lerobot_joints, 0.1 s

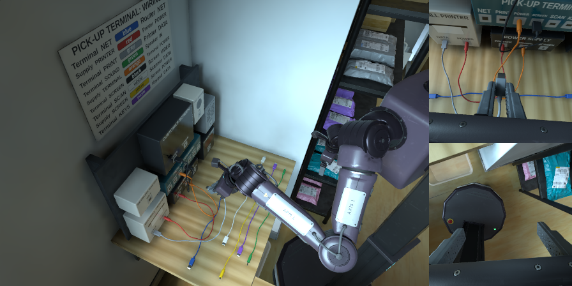R joints -5 14 -53 115 -7 -108 39, 263 -19 110, 2 -17 -99, 35 -92 16, 110. L joints -38 31 49 122 -64 -46 86, 345 525 214, 48 30 -82, 54 -84 1, 15. Torso joints 914. Base. Camera -182 835 1110, 59 -35 -73, -51 -86 0
{"right_j1.pos": -4.8, "right_j2.pos": 14.2, "right_j3.pos": -52.9, "right_j4.pos": 114.8, "right_j5.pos": -6.5, "right_j6.pos": -107.6, "right_j7.pos": 39.3, "right_grip.pos": 100, "left_j1.pos": -38.5, "left_j2.pos": 30.8, "left_j3.pos": 49.5, "left_j4.pos": 122.1, "left_j5.pos": -63.6, "left_j6.pos": -46.3, "left_j7.pos": 86.1, "left_grip.pos": 14, "t1.pos": 914.5, "forward.pos": 0.0, "left.pos": 0.0, "turn_left.pos": 0.0}

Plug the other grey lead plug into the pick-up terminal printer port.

{"right_j1.pos": -4.9, "right_j2.pos": 14.4, "right_j3.pos": -52.8, "right_j4.pos": 115.0, "right_j5.pos": -6.5, "right_j6.pos": -107.5, "right_j7.pos": 39.3, "right_grip.pos": 100, "left_j1.pos": -31.9, "left_j2.pos": 35.8, "left_j3.pos": 42.6, "left_j4.pos": 112.4, "left_j5.pos": -57.3, "left_j6.pos": -47.5, "left_j7.pos": 82.0, "left_grip.pos": 0, "t1.pos": 914.5, "forward.pos": 0.0, "left.pos": 0.0, "turn_left.pos": 0.0}
